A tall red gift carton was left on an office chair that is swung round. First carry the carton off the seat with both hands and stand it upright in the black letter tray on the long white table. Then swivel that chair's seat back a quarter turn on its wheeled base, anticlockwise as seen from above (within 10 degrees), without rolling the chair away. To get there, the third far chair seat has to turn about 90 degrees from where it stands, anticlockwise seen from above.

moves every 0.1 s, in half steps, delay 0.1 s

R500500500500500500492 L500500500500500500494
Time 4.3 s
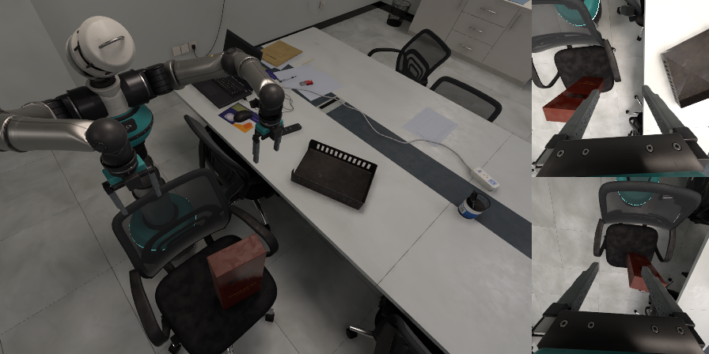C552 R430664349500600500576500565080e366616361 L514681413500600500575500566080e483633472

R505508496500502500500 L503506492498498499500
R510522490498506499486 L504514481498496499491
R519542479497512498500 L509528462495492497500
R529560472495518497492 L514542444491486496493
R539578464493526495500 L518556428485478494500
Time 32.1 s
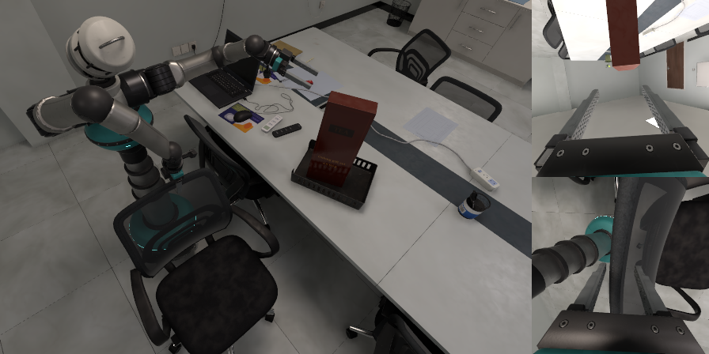C552 R426735415485598515559521422048e403619391 L553644471590528466536500593080e461663533

R496502502502500501460e498506489
Re499510484
hold
R494502501e496510481
R488502496503496502500e491510474
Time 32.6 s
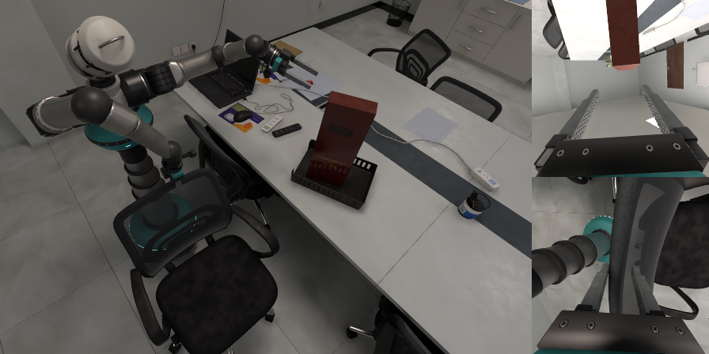C552 R426735415486598513560519422040e403619390 L553644471590528466536500593080e461663533

R476502489503492502500e487508469
R464502478502486504500e482506463
R457502470502484504500e474506453
R446502458502478504500e467506446
R440502446502474504500e460502446
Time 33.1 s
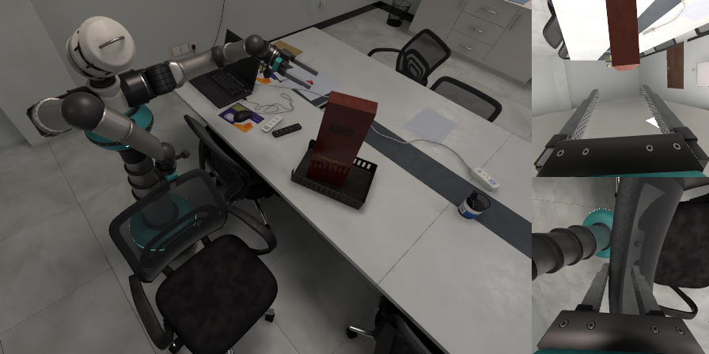C552 R420735411485598512567518428040e399619383 L553644471590528466536500593080e461664533

R433502432502470504500e446508431
R431502423503466507500e427526408
R433502415503466509500e412542398
R438502411502466511500e400552402
R444502408502466511500e395554416
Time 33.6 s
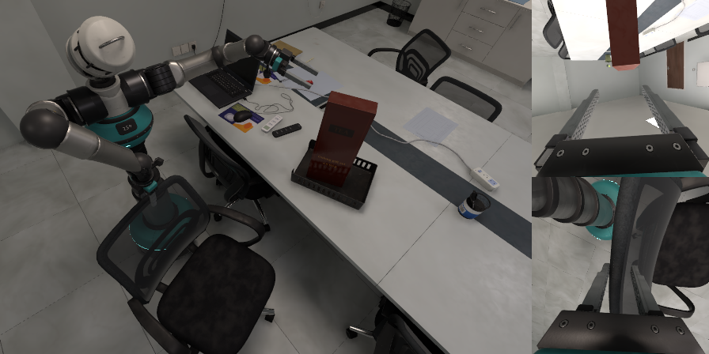C552 R405735396485599507584516449038e382621366 L553644471590528466536500593080e461663533

R449502404502468511500e396558433
R455502400499468512500e400556448
R461502398498468511500e411558463
R470500396498468511500e425558475
R475500395498468511500e438556484
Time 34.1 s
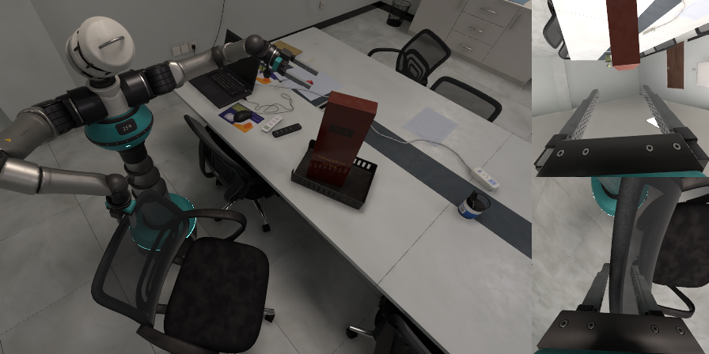C552 R391735369484599501597516484038e352635349 L553643471590528466536500593080e461663533

R482500393498468511500e454552490
R488500394496470509500e470544494
R495500395496470509500e498526496
R501500396495470511500
R507500398493470510500
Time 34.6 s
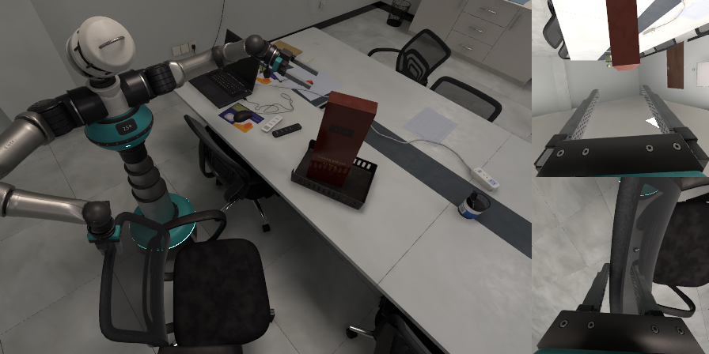C552 R389735342485599495597516518038e337647347 L553644471590528466536500593080e461663533

R514500403493470510500
R518500410493474510500
R521500420493476510500
R522500430492480509500
R520500439492482509500
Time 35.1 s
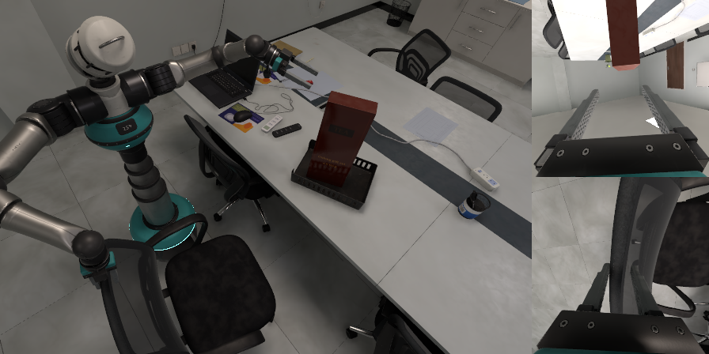C552 R394735318487599491587516547038e344650346 L553644471590528466536500593080e461663533

R518500449493486507500
R515500457493490507500
R510500468493494507500
R507500476491496506500
R503500485
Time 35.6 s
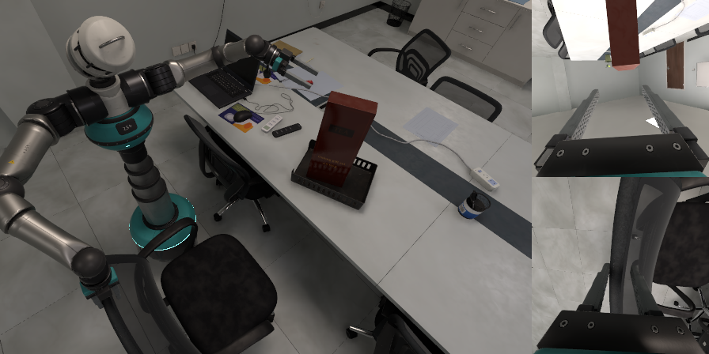C552 R399735306488599489578516560038e352653346 L553644471590528466536500593080e461663533

R500500490
hold
hold
R497500493493504507537
hold
R499500494
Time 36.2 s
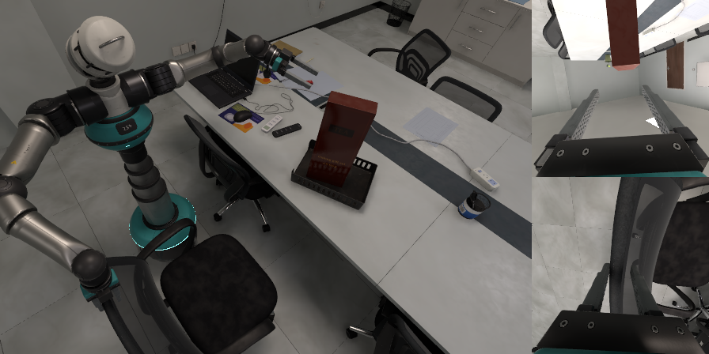C552 R400735305489599488577516561040e353653346 L553644471590528466536500593080e461663533

hold
hold
hold
hold
hold
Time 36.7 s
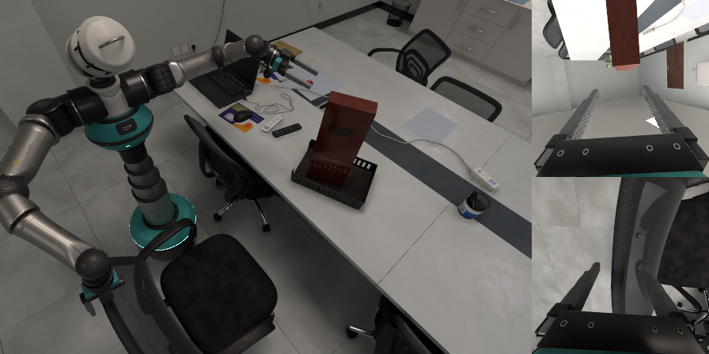C552 R399735304486598485578520559075e354653346 L553644471590528466536500593080e461663533

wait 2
R502494501
R502486504
R501472506
R502456508
R498438513
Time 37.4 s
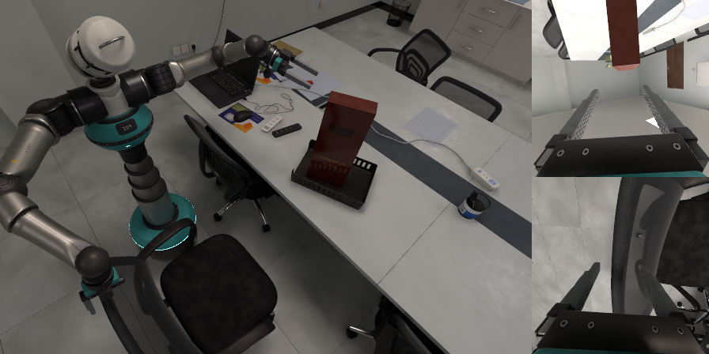C552 R400733304486598485578521559075e354651346 L553644471590528466536500593080e461663533

R494426520e478456504
R490422522e474454506
R485424521e471460507
R482434522
R482444519
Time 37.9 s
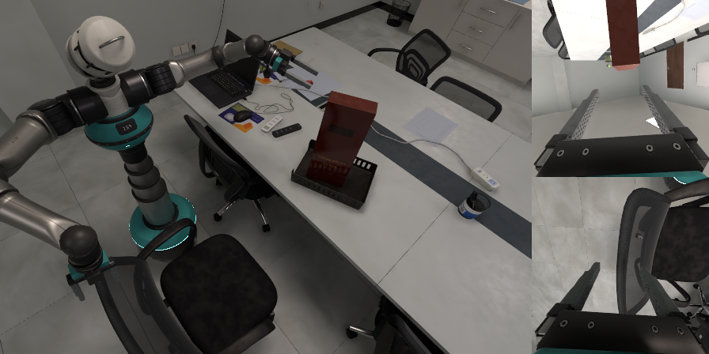C552 R398713310486598485578520559075e347641347 L553644471590528466536500593080e461663533

R487458515
R492474509
R494486505
hold
hold
